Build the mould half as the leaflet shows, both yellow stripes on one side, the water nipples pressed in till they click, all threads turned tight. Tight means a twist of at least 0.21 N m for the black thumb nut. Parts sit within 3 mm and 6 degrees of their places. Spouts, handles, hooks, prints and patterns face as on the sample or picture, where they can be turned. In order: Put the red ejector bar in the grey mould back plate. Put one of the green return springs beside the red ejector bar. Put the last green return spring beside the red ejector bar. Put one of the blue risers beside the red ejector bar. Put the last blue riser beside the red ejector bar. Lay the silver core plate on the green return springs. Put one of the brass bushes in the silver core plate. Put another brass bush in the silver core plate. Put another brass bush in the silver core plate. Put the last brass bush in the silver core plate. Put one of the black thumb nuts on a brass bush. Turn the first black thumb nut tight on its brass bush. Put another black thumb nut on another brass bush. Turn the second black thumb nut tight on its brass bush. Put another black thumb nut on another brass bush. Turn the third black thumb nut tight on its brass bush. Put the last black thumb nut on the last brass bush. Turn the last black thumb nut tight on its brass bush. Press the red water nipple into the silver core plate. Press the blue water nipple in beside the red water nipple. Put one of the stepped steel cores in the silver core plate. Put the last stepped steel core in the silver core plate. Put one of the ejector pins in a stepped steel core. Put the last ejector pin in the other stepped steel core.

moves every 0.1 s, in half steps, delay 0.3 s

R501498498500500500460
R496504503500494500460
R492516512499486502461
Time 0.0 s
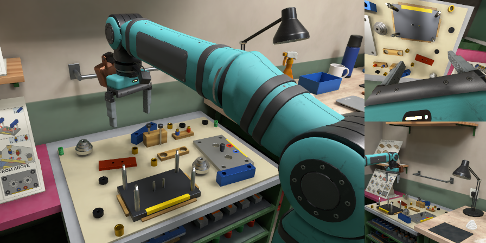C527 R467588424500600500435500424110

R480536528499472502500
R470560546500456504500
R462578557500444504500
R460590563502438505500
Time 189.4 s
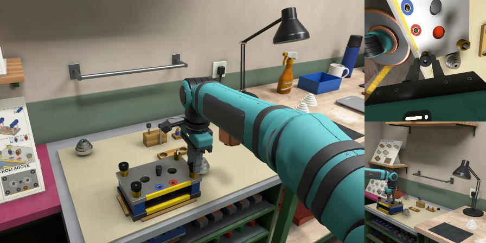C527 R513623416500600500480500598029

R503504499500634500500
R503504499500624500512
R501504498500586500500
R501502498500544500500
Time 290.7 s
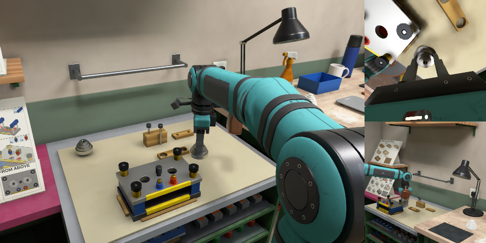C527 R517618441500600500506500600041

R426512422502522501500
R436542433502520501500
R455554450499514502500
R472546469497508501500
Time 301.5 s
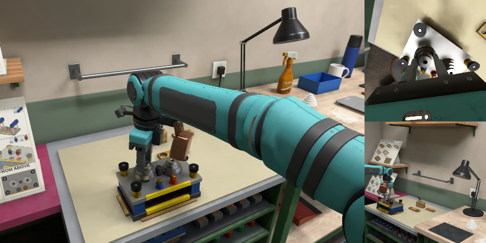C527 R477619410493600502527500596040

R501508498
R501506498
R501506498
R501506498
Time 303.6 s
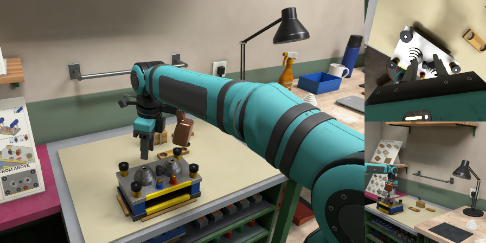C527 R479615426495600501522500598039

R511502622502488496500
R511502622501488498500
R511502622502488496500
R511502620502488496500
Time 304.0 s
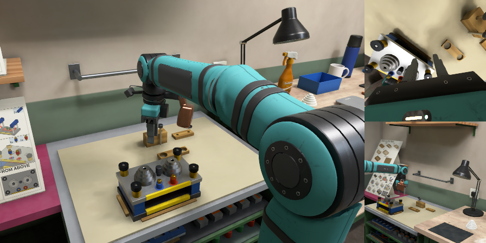C527 R481616449497600500514500599039

R510504615502490496500
R509508608501490498500
R509512586501492498500
R505514560501494498500
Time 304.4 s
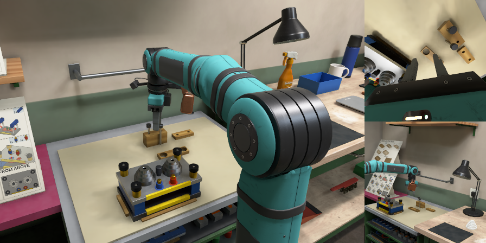C527 R483617471499600500506500600039

R503510532
R502506514
hold
hold
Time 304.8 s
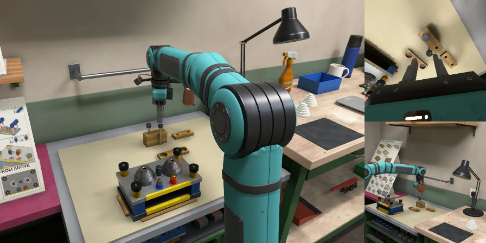C527 R484619486500600500502500600039

hold
hold
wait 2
R500498496
hold
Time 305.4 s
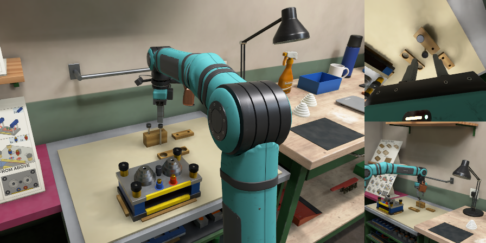C527 R484620487500600500502500600039

hold
R499496497
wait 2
R501506498
R501516498
R501528498
R499534497
R499530497
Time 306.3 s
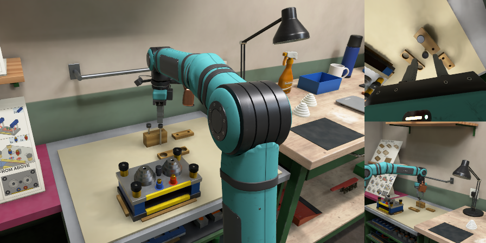C527 R484622488500600500502500600039

R499522497
R502510496
hold
hold
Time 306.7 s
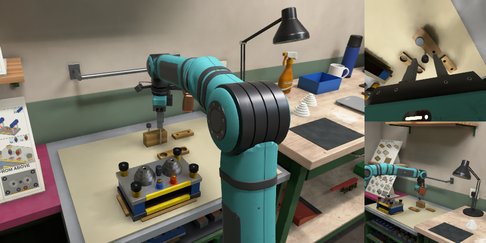C527 R484628488500600500502500600039

R499496497500500500461
hold
hold
hold
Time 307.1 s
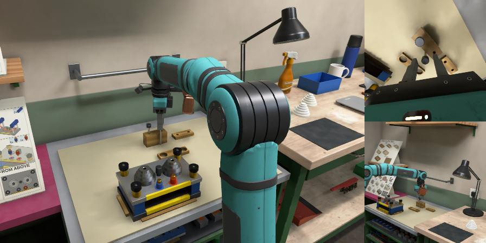C527 R484628488500600500502500600036

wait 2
R502482496
R502464490
R509442462
R512430431
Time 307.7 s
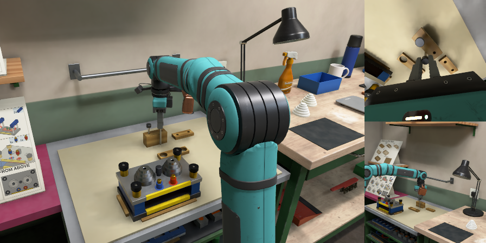C527 R484628487500600500502500600017

R518424405
R521424393
R522430387
R523434385
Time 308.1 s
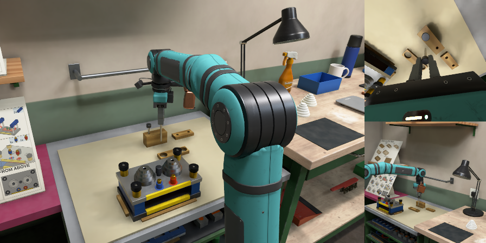C527 R485618480500600500502500600017

R523438380
R523444379
R525450375
R525458375
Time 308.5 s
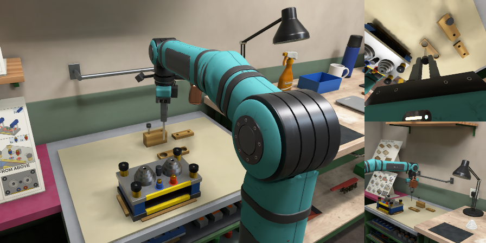C527 R489606460500600500502500600017

R523468379
R522480387
R518492409
R513500433
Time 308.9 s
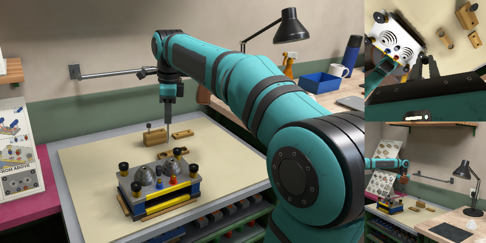C527 R494598438500600500502500600017

R507504461
R504502478
hold
hold
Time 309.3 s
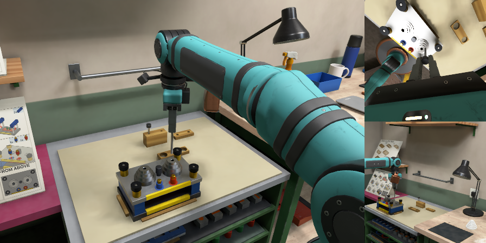C527 R496597423500600500502500600017

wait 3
R503498499
hold
hold
R503498499
hold
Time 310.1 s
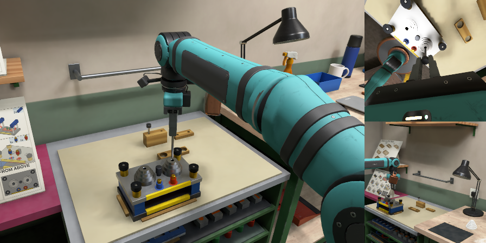C527 R497597421500600500502500600017

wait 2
R501500498
R501504498
R501506498
R501508498
R501510498
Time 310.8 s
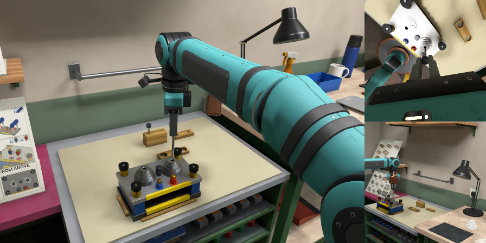C527 R497598421500600500502500600017

R501510498
R501510498
R501510498
R501510498
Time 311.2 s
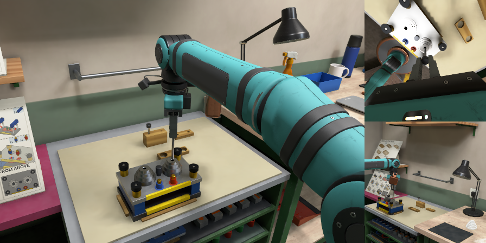C527 R497600421500600500502500600017

R501508498
R501504498
hold
hold
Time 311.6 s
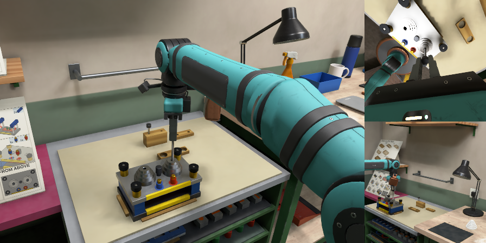C527 R497602421500600500502500600017

hold
R503510499
R503524499
R501538498
R501546498
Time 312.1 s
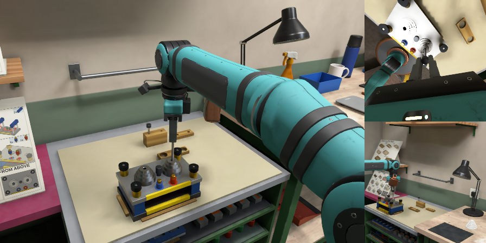C527 R497602421500600500502500600017

R501548498
R502550496
R501546498
R501540498
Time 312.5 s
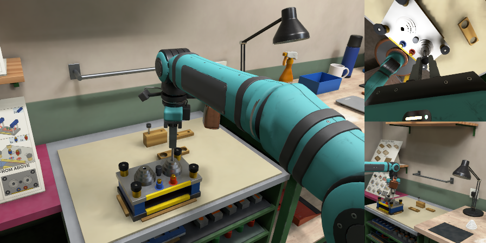C527 R497610421500600500502500600017

R503528499
R503518499500500500512
R501508498
R501502498
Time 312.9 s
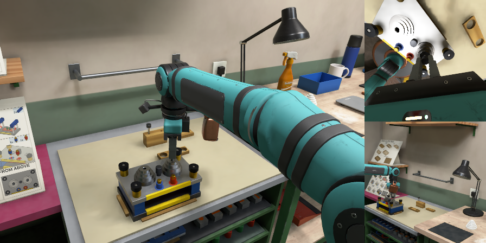C527 R497618421500600500502500600017

hold
hold
hold
R501482498
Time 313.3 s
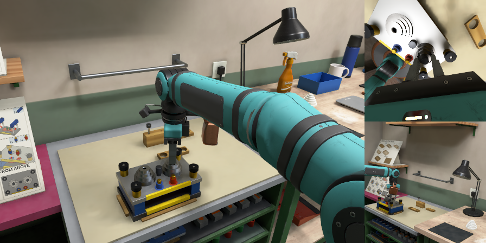C527 R497620421500600500502500600029

R498468504500500500510
R488460530
R477464564
R466478597
R459492611
R457502617
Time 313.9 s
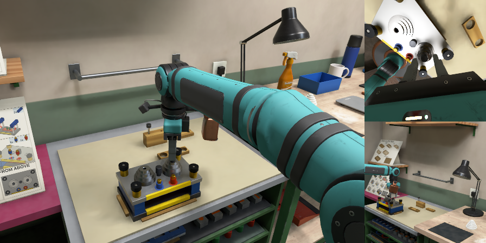C527 R496615424500600500502500600039

R456506618
R457508617502500501500
R457508617
R457508617
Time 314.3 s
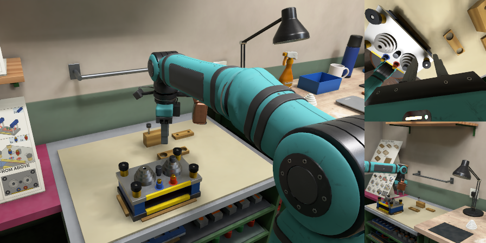C527 R488614444500600499501501600039

R457508617
R458510615
R462512606
R469516585
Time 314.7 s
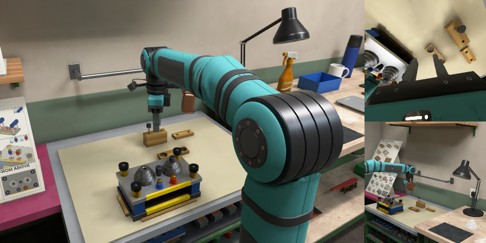C527 R480615466500600500501500600039

R477516560
R487512532
R494508513
hold
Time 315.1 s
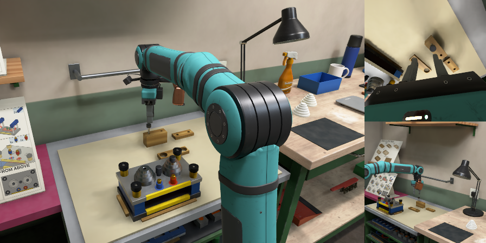C527 R474618484500600499501501600039

hold
hold
hold
hold
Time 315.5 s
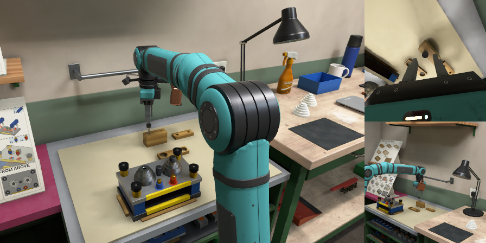C527 R473620488500600500502500600039

hold
R499496497
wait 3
R500506496
R500516496
R501528498
R501536498
R501532498
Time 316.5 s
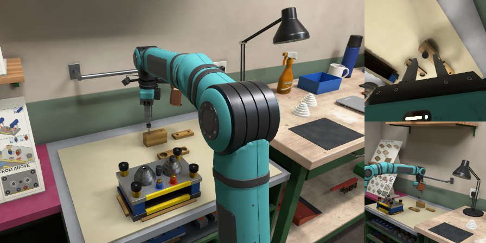C527 R472622487500600500501500600039

R499522497
hold
hold
R502498496
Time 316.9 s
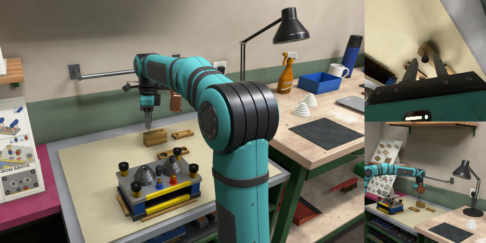C527 R472628488500600500502500600039

R502498496500500500461
hold
hold
hold
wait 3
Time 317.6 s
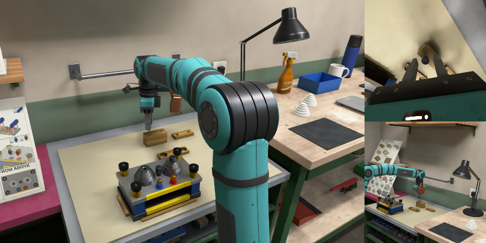C527 R472628487500600500502500600029

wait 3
R499480497
R499462497
R501440498
R502430496
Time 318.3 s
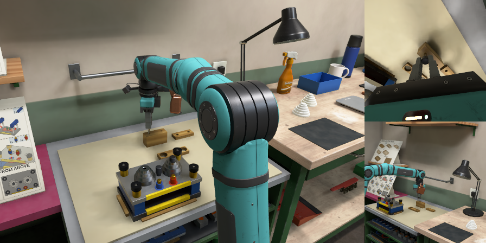C527 R472628487500600500502500600017

R501422487
R501424470
R504436435
R506448401
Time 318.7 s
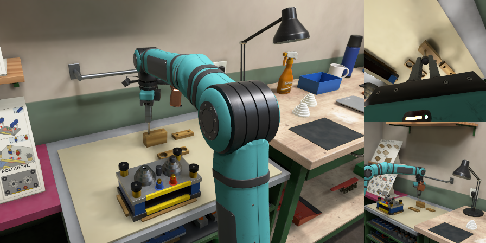C527 R473618487500600500502500600017

R508460378
R508466369
R508472369
R508472369
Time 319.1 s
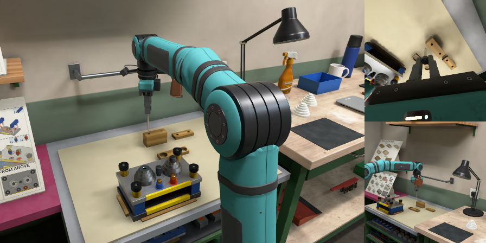C527 R473608475500600500502500600017

R508472369
R510472370
R508472369
R510472370
